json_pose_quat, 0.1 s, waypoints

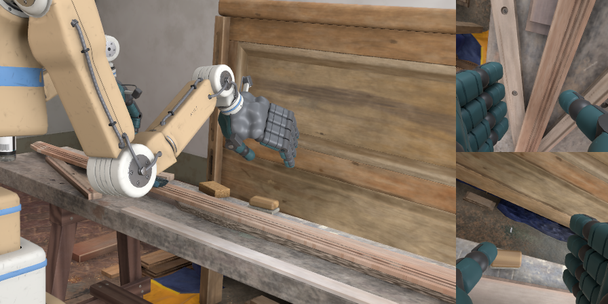R 671 -266 169, 74 -9 -66, 16 -93 32, 94, tips 0 -62 180, 43 59 184, 14 59 184, -14 59 184, -43 59 184. L 587 234 116, 16 2 -99, -96 -24 -16, 72, tips 0 51 180, 43 -47 183, 14 -47 183, -14 -47 183, -43 -47 183. Camera -546 -1123 505, 76 61 -23, 64 -77 6
{"right": {"position": [0.671, -0.266, 0.169], "rotation": [0.114, 0.900, 0.141, 0.395], "gripper": 0.094, "thumb": [0.000, -0.062, 0.180], "index": [0.043, 0.059, 0.184], "middle": [0.014, 0.059, 0.184], "ring": [-0.014, 0.059, 0.184], "little": [-0.043, 0.059, 0.184]}, "left": {"position": [0.587, 0.234, 0.116], "rotation": [0.057, -0.786, 0.612, -0.058], "gripper": 0.072, "thumb": [0.000, 0.051, 0.180], "index": [0.043, -0.047, 0.183], "middle": [0.014, -0.047, 0.183], "ring": [-0.014, -0.047, 0.183], "little": [-0.043, -0.047, 0.183]}}

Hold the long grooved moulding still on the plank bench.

{"right": {"position": [0.698, -0.229, 0.111], "rotation": [0.040, 0.973, 0.139, 0.181], "gripper": 0.095}, "left": {"position": [0.575, 0.233, 0.110], "rotation": [0.061, -0.733, 0.674, -0.065], "thumb": [0.000, 0.050, 0.180]}}
